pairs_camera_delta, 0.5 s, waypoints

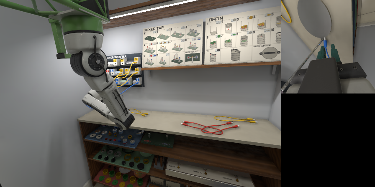R -307 154 1084, 10 69 71, -42 68 -60, 21. Base. Camera 476, -7 -96 -26

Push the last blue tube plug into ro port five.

position x=+2 y=+9 z=+12 rotation rx=+5.5 ry=+12.6 rz=-5.4 | base forward=+0 left=+0 turn_left=+0.0
